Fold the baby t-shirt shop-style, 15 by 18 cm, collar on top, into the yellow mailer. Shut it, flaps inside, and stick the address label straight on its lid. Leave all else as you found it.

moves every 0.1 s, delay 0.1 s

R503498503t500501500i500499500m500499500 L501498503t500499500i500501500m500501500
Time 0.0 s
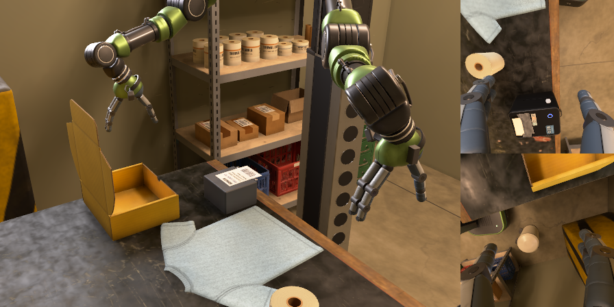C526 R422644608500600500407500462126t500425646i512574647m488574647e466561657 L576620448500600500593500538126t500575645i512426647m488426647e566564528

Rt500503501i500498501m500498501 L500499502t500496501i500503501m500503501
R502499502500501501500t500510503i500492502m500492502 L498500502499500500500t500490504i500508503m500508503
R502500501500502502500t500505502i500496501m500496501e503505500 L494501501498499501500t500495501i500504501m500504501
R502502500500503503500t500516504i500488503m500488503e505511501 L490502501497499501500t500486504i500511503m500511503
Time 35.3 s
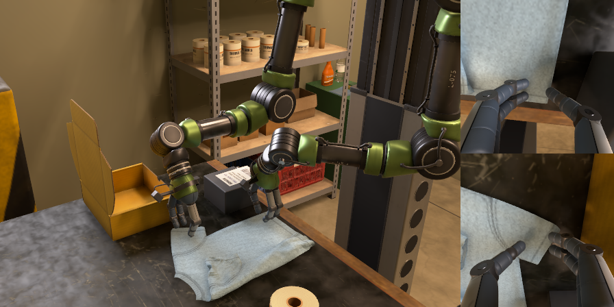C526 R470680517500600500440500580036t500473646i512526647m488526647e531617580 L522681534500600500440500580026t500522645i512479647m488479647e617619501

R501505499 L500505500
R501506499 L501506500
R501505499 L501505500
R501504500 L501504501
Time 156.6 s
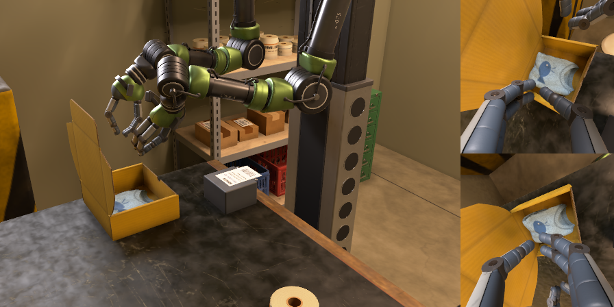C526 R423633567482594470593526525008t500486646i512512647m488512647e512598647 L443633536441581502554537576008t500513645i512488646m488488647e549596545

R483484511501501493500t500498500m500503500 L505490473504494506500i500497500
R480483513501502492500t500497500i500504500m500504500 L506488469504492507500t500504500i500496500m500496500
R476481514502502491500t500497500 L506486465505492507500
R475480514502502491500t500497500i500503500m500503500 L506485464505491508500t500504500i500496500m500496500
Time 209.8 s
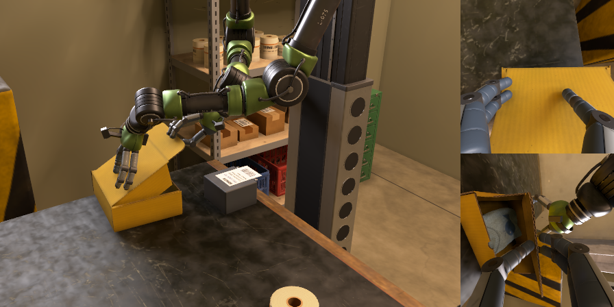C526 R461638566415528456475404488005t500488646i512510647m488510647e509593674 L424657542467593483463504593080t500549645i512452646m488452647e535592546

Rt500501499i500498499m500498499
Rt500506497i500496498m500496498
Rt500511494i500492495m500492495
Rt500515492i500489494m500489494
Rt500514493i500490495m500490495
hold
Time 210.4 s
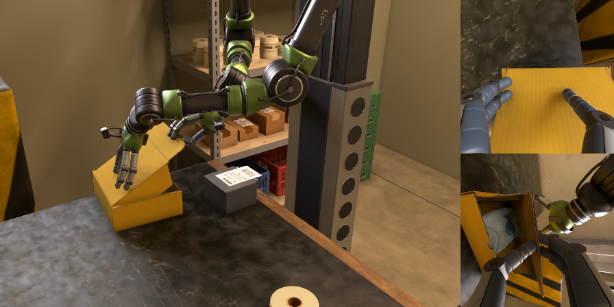C526 R460638566415528456475404488000t500491644i512506646m488506646e509593674 L424657542467593483463504593080t500549645i512452646m488452647e535592546

Rm500490495
R501499500500500501500
Rt500513494 Lm500500499
Lm500500499
Lm500499500
L501500500m500500501
L499498499
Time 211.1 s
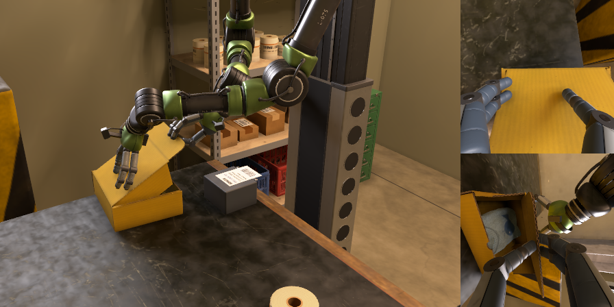C526 R460638566415528456475404487000t500491644i512506646m488506646e509593674 L424657542466593483463504593080t500549645i512452647m488452646e535592546

L497496498
L495493496
L493492495
L492492494
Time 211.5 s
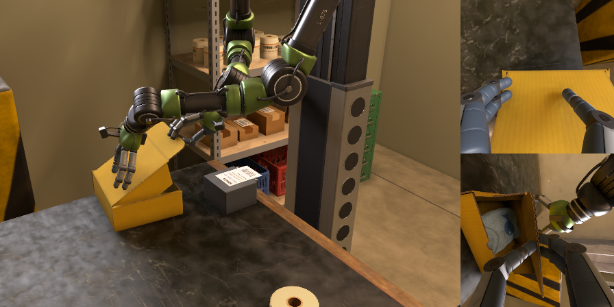C526 R460638566415528456475404488000t500491644i512506646m488506646e509593674 L423656541467593483463504593080t500549645i512452647m488452647e534591546

R502500499500499500500 L491495493
R502500499500498500500 L491498492
R502500498500497500500 L491502489500499500500
R502499498500497500500 L490504487499498501500
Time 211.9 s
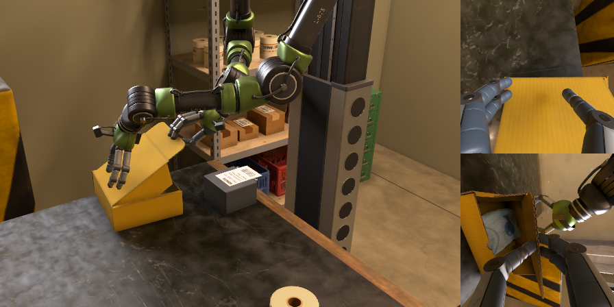C526 R461638566415528455475404487000t500491644i512506646m488506646e509593674 L420655539467593483463504593080t500549645i512452646m488452647e530590545

R502499498500497500500 L490506484499497501500
R502499498500497500500 L490508482499497501500
R501500498500497500500 L490509481500496501500
R501500497500497500500 L491510481499496502500
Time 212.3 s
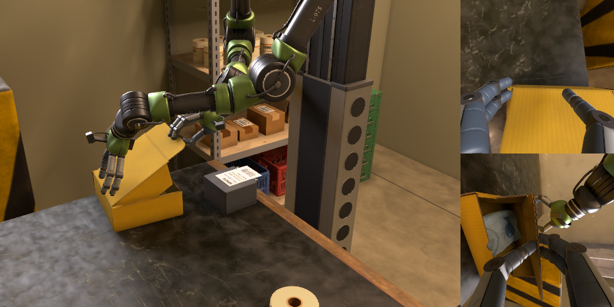C526 R461638565417528452476404486000t500491644i512507646m488506645e509593674 L416657534467592481460504592080t500549645i512452647m488452647e526588543

R502500497500497500500i500489495m500490496 L491509482499496502500
R502500498500497500500 L493509484499497502500
L494507487500497501500
R501500499500498500500 L497506491
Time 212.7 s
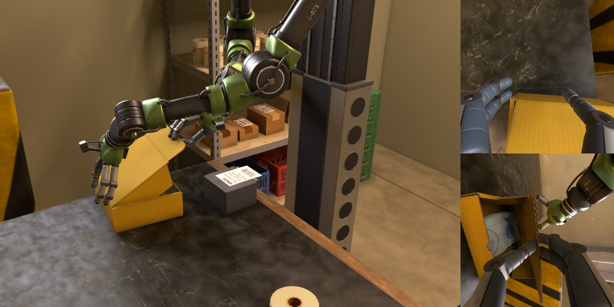C526 R461638564418528449476404485000t500492644i512507646m488506645e510593675 L413660528466592479456504590080t500549645i512452647m488452647e522585541

L498503494
hold
hold
hold
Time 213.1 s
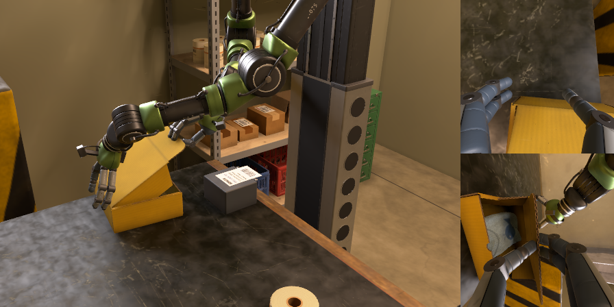C526 R461638564419528448476404485000t500492644i512507646m488506645e510593675 L412662526466592479455504589080t500549645i512452646m488452647e519583540

R502499499 L499500503499501501500
R502499499500501501500t500512495i500488494 L496501507499503501500
R502499499499502501500 L493504512500505500500
R501499500499503500500 L491506515500507500500
R501499500500503500500 L492508516500507500500
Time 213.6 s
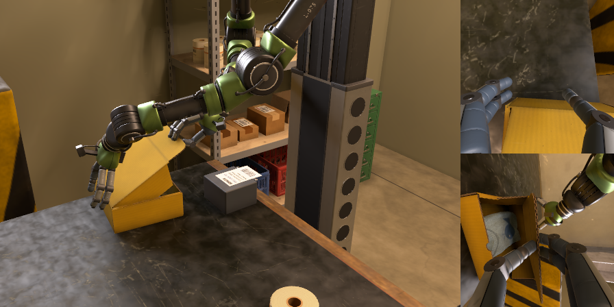C526 R461638564418527450477404486000t500492644i512507646m488506645e510593675 L410663528465591480458504591080t500549645i512452647m488452647e518582540

R501499500500503500500 L494510514500506500500
R501499500500503500500 L497511509500504500500
R502499500500503500500 L499512504
R502499500500503500500 L502513501
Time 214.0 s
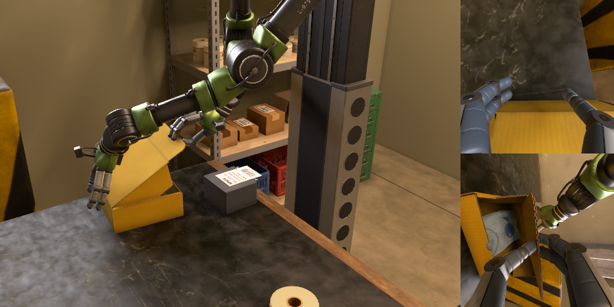C526 R461638564416528453476404487000t500492644i512507646m488506646e509593673 L408666532464591482464504593080t500549645i512452647m488452647e512578540

R502499500500503500500 L502513500
R501499500500503500500 L503512500
R501499500500503500500 L503509500
hold
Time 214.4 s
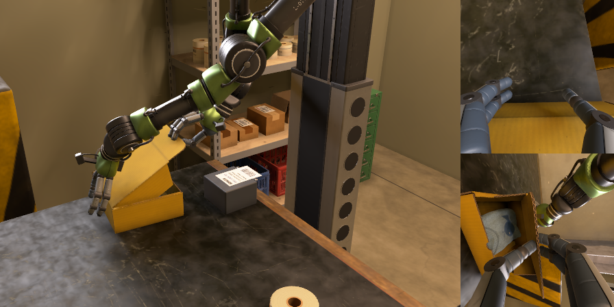C526 R461638564415528456475404488000t500492644i512506646m488507646e508594672 L408671532464591482465504593080t500549645i512452647m488452647e507574539

hold
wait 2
R501501500500500501500
R500503500
R500505500
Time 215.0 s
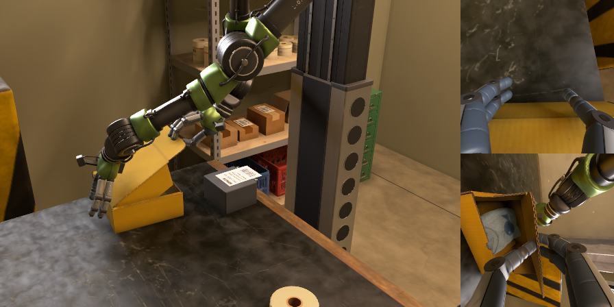C526 R461638564414528457475404488000t500492644i512506646m488507646e508594671 L408672532464591482465504593080t500549645i512452647m488452647e506573539

R500506500499500501500
R501507500499500502500
R502508500
R502508500499500502500
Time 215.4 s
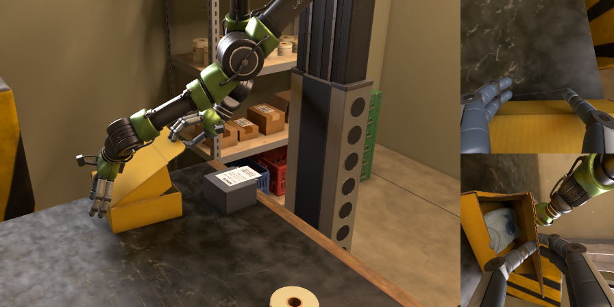C526 R461639564414526457476404489000t500492644i512506646m488507646e508594671 L408672532464591482465504593080t500549645i512452647m488452647e506573539

R502508500
R502508500499500502500
R502509501
R501509501499500502500
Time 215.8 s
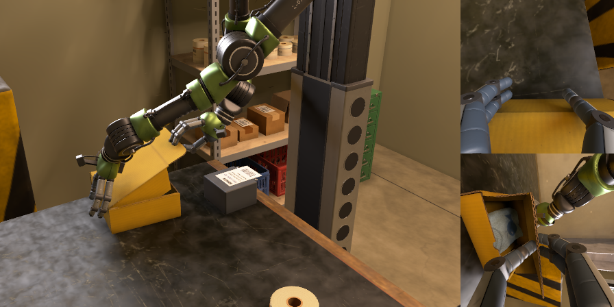C526 R461642564413524456478403490000t500492644i512506646m488507646e507594671 L408672532464591482464504593080t500549645i512452646m488452647e506573539

R501509500
R500508500499500502500
R499507499 L502500501
R499506499
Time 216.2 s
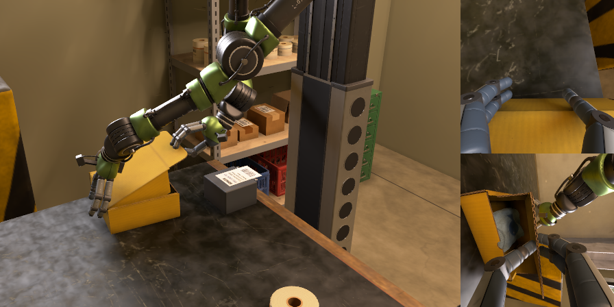C526 R462645564413522456480402491000t500492644i512506645m488507646e507594671 L408672532464591482464504593080t500549645i512452647m488452647e506573539

R499504499500500501500
Lm500500499
hold
R498501499
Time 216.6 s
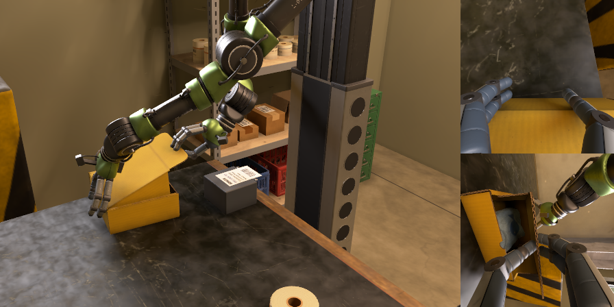C526 R462646564413521456481402491000t500492644i512506645m488507646e507594670 L408672532464591482464504593080t500549646i512452647m488452647e505572539

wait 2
R498501499500500501500t500517492i500485493m500485493
R498501499499500503500t500518490i500484492m500484492
R499501499497500507500i500483492m500483492 Lm500499500
R499502499495500510500
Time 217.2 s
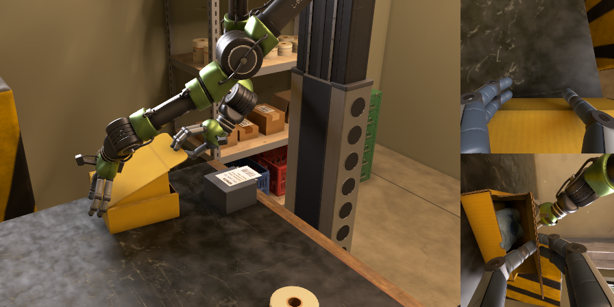C526 R462646564412519456482402492000t500492644i512506645m488506646e507594670 L408672532464591482464504593079t500549646i512452646m488452646e505572539

R499502499493500513500 Lm500499501
R499503499493500514500
R499503499493500514500
R499502499493500514500
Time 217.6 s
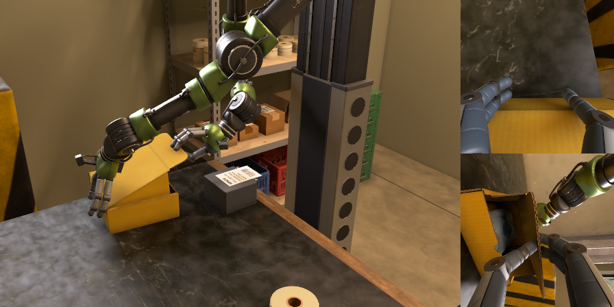C526 R462647564411505455495400498000t500493643i512507646m488507646e505595669 L408672532464591482464504593080t500549646i512452647m488451647e505572539

R499502499493500514500
R499502499493500513500t500516492i500482491m500482491
R499502499494500511500 Lt500501500
R499501498496500508500 Lm500501499
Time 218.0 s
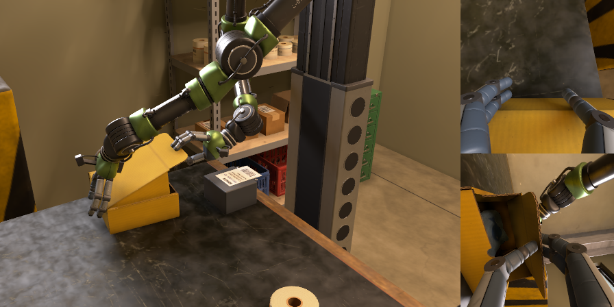C526 R462647564411487455511401506000t500493643i512507646m488507646e504596666 L407672532464591482464504593080t500549646i512452646m488451647e505572539

hold
hold
hold
hold
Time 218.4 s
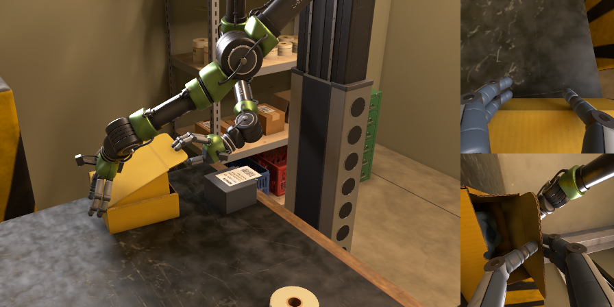C526 R462647564413480456518402509000t500493643i512507646m488507646e504596663 L407672532464591482464504593080t500549646i512452646m488453646e505572539

R499499499499501501500
R498498499499502502500
R497498498498502503500
R497497498498501504500t500515493i500481490m500481490
R496497498498500505500
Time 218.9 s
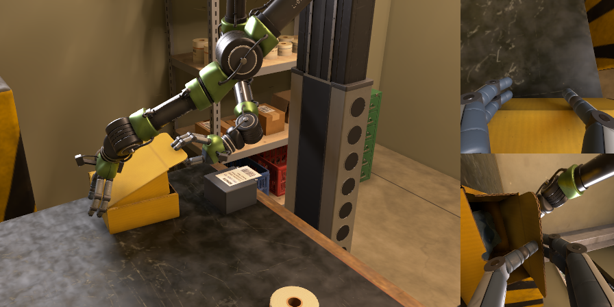C526 R462647564412477457520403510000t500493643i512508646m488508646e504596662 L407672532464591482464504593080t500549646i512452647m488453646e505572539

R495496498498500505500 Lm500499500
R495496498497500506500 Lt500500499m500499501
R495496497497500506500
R495497497497500506500t500514494i500479489m500479489
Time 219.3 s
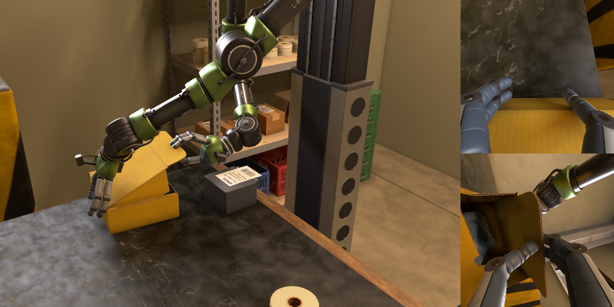C526 R461646564414471458526404513000t500494643i512508646m488508647e505597661 L407672532464591482464504593080t500549645i512452647m488452647e505572539

R495498497497500506500
R495499497497501506500 Lt500501500
R496500498497501505500
R496500498498501504500
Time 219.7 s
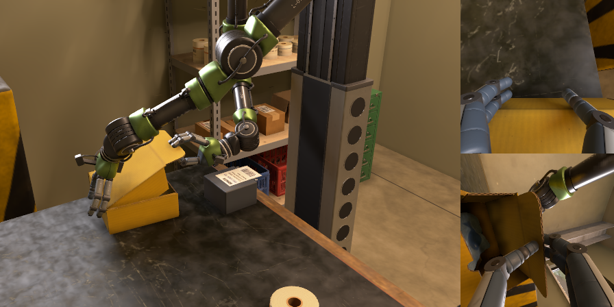C526 R460645563416464459532407516000t500494643i512508646m488508647e505597659 L407671532464591482464504593080t500549645i512452647m488452647e505572539

Rt500513495
R497500498499500502500 Lm500500499
hold
hold
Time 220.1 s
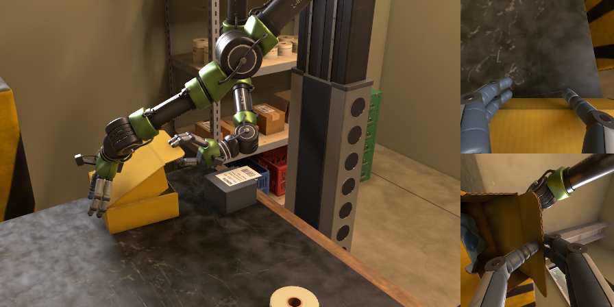C526 R460645563417461460535408518000t500494643i512509646m488508647e506598657 L407671532464591482464504593079t500549645i512452647m488452647e505572539

Lt500501501
Rt500512495m500478488 Lm500499500
hold
R498500499
R498500499501500499500 Lm500499500
R498501499501500498500
R498502499502500497500
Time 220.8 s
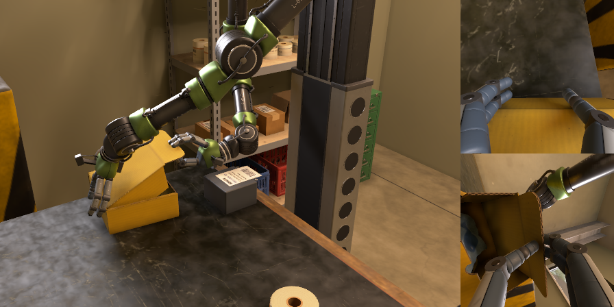C526 R460645563417461460535408518000t500494643i512509646m488508647e506598657 L407671532463591482464504593080t500549646i512452647m488452647e505572539

R498503499502500496500 Lt500501499i500501500m500501500
R498504499502500495500 Lt500496499i500504500m500505500
R498505499503500494500 Lt500491499i500508500m500508500
R498506499503501493500 Lt500490500
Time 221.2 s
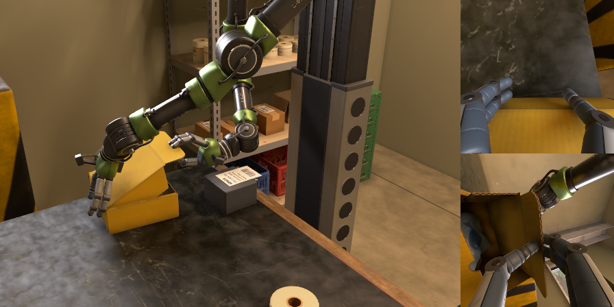C526 R460646563416465459531406516000t500494643i512508646m488508646e505597658 L407671532463591482464504593078t500549646i512453646m488453647e505572539

R497506499504501492500 Lt500494500i500502500m500504500
R497506499504500492500 Lt500499500i500498500m500501500
R497506498504500492500 Lt500502500i500496500m500499500
R497506498503500493500 Lt500503500
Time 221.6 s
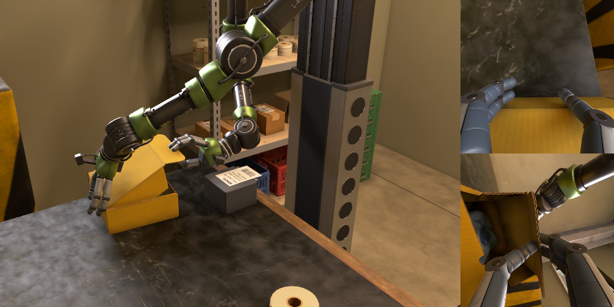C526 R460648563413474458523403512000t500493644i512507646m488507646e505597660 L407671532463591482464504593068t500543645i512458647m488456646e505572539

R496506498503500493500 Lt500503500i500497500m500498500
R496506498503500493500 Lt500503500
R496506498504500493500 Li500498500m500498500
R496506498504500493500 Lt500503500
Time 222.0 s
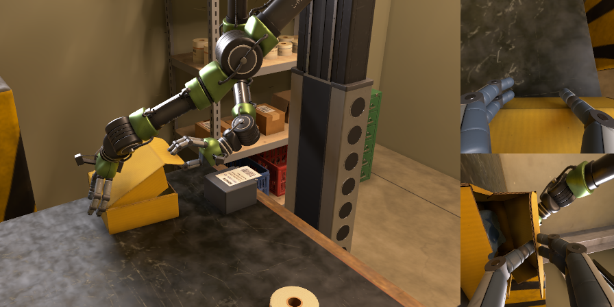C526 R459650563412482457516402508000t500492645i512506645m488506645e505597661 L407671532463591482464504593072t500545646i512455647m488455647e505572539

R496505498504500493500t500516492i500483491m500482490
R496504498503501494500 Li500499500m500498500
R497503498502501495500t500518491i500484492m500483491
R497503498502500496500 Lt500503500
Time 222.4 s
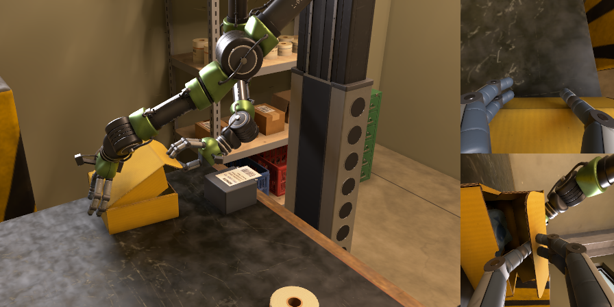C526 R458652563411491456508400504000t500489646i512505645m488505645e506596662 L407671532463591482464504593074t500545646i512454647m488455647e505572539

Lm500498500
R497502498501500498500t500520490
hold
hold
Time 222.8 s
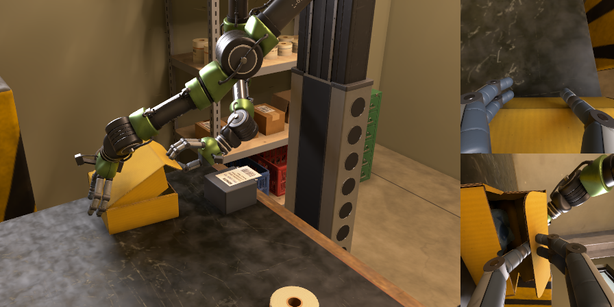C526 R458653563411493456506400503000t500489646i512505644m488505645e506596663 L407671532463591482464504593074t500546646i512453647m488455647e505572539

hold
R497502498
R496503498t500521489i500485493m500484492
R495505497
R494505497501500498500t500523487m500485494
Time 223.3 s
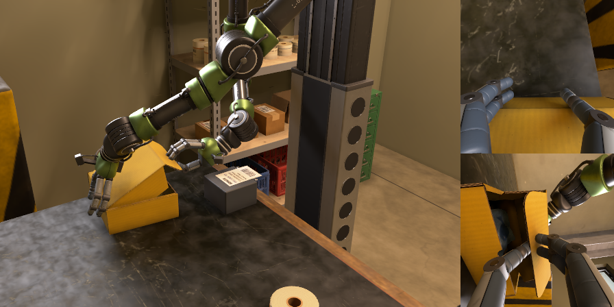C526 R458653563410493456506400503000t500489646i512505645m488505645e506596662 L407671532463591482464504593074t500546646i512453647m488455647e505572539

R493506496
R492506496
R492507496502501497500
R491507496
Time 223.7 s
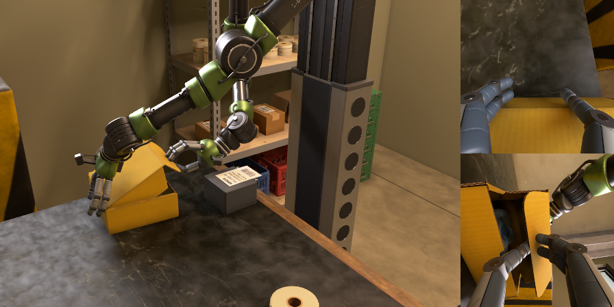C526 R457654562411493456506400504001t500488646i512506644m488506644e507597661 L407671532463591482464504593075t500546646i512453647m488455647e505571539

R491506496
R491505496
R492505496
hold
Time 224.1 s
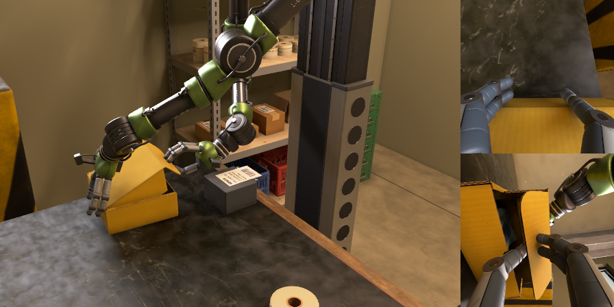C526 R456655562410493456506400503002t500488646i512507644m488507645e507597660 L407671532463591481463504593075t500546646i512453647m488454647e504571539

hold
hold
hold
hold
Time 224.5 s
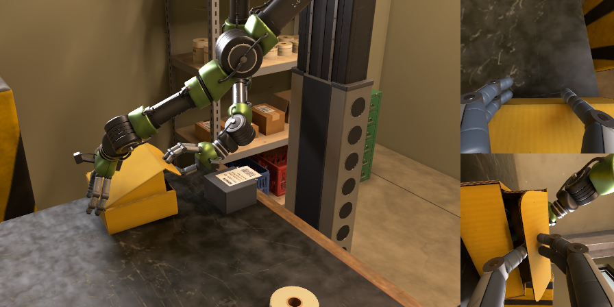C526 R456656561410493456506400503002t500489645i512508645m488508646e507597660 L407670532463591482464504593077t500547646i512453647m488452647e505571539

hold
Rm500482492
R496502498t500517491i500487495m500487494
Rt500506497i500497499m500497498
R496503498t500497500i500505501m500505500
R496504498t500493500i500509502m500508501
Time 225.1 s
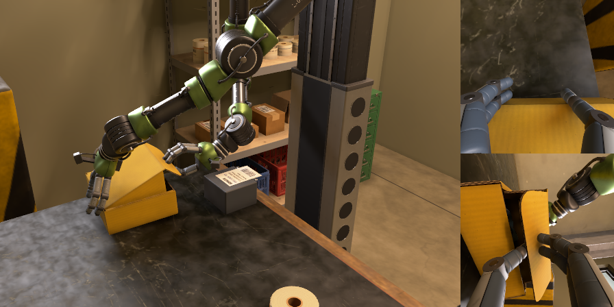C526 R456656561410494456505400503003t500489645i512509645m488509645e507597660 L407670532463591482464504593077t500547646i512453647m488452647e505572539

R497505498501500498500m500508502
R498504499t500492500i500508501m500509501
R499504499t500496501i500507501m500507501
R499504499t500498500i500505500
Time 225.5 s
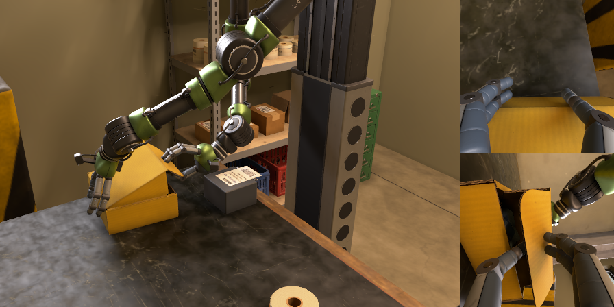C526 R455658561410496456504400502022t500480645i512520647m488520647e507597659 L407671532463591483464503593077t500547645i512453647m488452647e505572539

R499504499i500502500m500502500
Ri500499500
R499502500i500497500m500498500
Ri500496500m500496500
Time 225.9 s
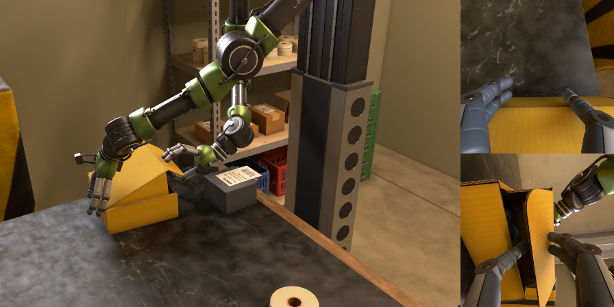C526 R455659561410496456504400502027t500480645i512524647m488524647e507597659 L407671532463591483464503593077t500547645i512453647m488452647e505572539

Ri500495500m500495500
R498501499i500495500m500495500
Ri500495499m500495499
hold
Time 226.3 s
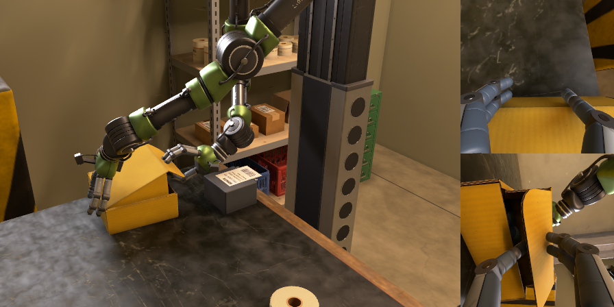C526 R455659561410496456504400502024t500480645i512521647m488521647e507597659 L407671532463591483464503593077t500547645i512453647m488452647e505572539

R498500499i500496500m500496500
Ri500499500m500499500
Ri500497500m500498500
R498500499501500498500t500498500i500499500m500499500
R498500499502500496500m500500501
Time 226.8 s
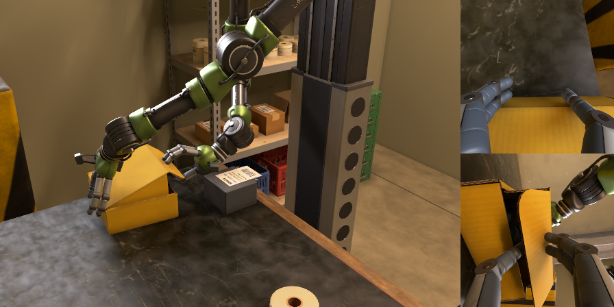C526 R455659561410496456504400502022t500480645i512519646m488519646e507597659 L407671532463591483464503593077t500547645i512453647m488452647e505572539

R498501499503500494500i500500501
R498502500503500493500t500497500i500503500m500503500
R499502500504500492500t500499500i500501500m500501500
R500502500504500492500t500496500i500505500m500505500
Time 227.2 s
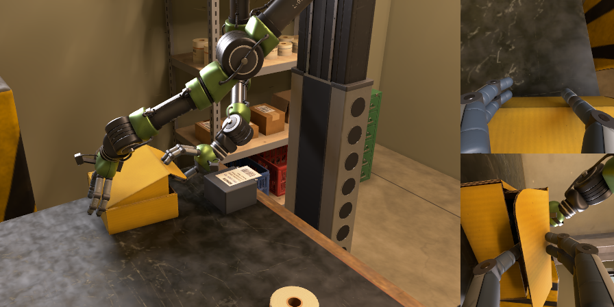C526 R455660561410502456498400500026t500477645i512521647m488521647e508597660 L407671532463591483464503593078t500548645i512453647m488452647e505572539

R500501500504500492500t500499500i500502500m500502500
R500502500504500492500t500495500i500507500m500507500
R501501500504500492500t500499500i500503500m500503500
R501502500504500493500t500495500i500507500m500507499
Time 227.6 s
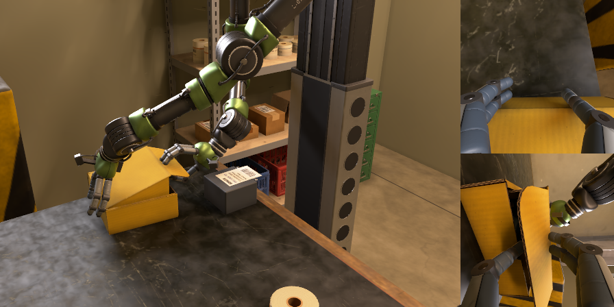C526 R455660561411512456489401495035t500474645i512526647m488526647e508597661 L407671532463591482464503593078t500548645i512453647m488452647e505572539

R501502500503500493500t500498500i500503500m500503499
R501502500503500493500t500494500i500506499m500506499
R501502500503500493500i500503500m500503500
R501502500503500494500t500489501i500505500m500505500
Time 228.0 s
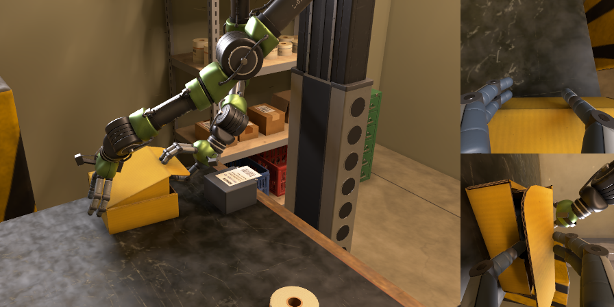C526 R455661561412520457481402491042t500474645i512533647m488533646e509597662 L407671532463591482464504593078t500548646i512453647m488452647e505572539

R501501500503500495500t500495500
R501501501502500496500
R501501501502500497500
Ri500499500m500499501
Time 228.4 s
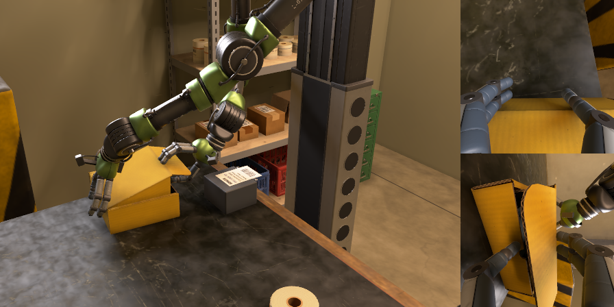C526 R455662561414527457475404488056t500465645i512538646m488538646e510597662 L408672532464591482464504593078t500548646i512453647m488452647e506573539

Ri500498500m500498501
Ri500497500m500497501
Ri500496500m500496500
Ri500495500m500495500
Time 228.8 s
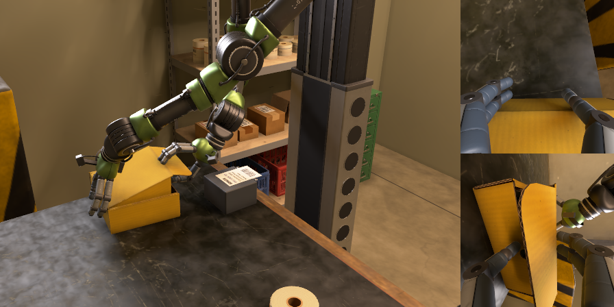C526 R455662561414529457474404487056t500465645i512538646m488538647e510596662 L408672532464591482464504593078t500548646i512453647m488453647e506573539

hold
Ri500496500m500496500
hold
R501498500t500501500i500498500
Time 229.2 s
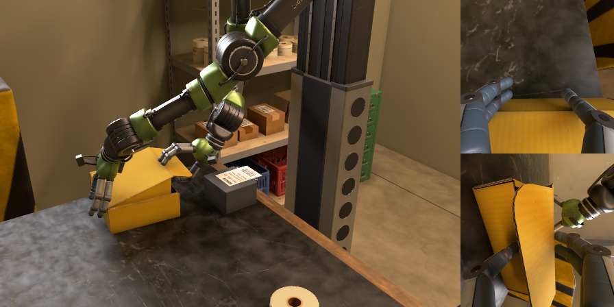C526 R455662561414529458474404487053t500465645i512535647m488535647e510597662 L408672532464591482464504593078t500548646i512453647m488453647e506573539

R502495501
R502492502499500501500t500502500i500498500m500497500
R502492503499500503500t500508499i500494499m500493499
R502492503498500504500t500514497i500489498m500489498
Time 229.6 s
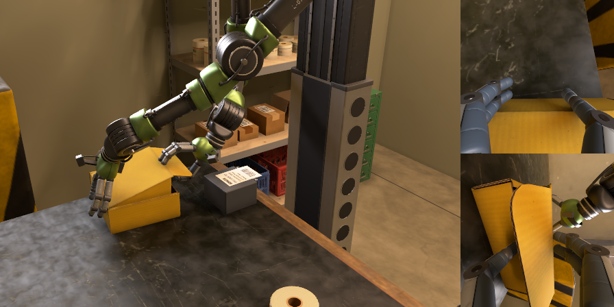C526 R456661562414529457474404487050t500466645i512533647m488533647e510596663 L408672532464591482464504593078t500548646i512453647m488453647e506573539

R503492503497500505500t500521494i500483496m500483496
R504491504497500506500t500516496i500486497
R504490505497500506500t500492503i500505502m500505502
R504490505497500507500t500488505i500508503m500508503
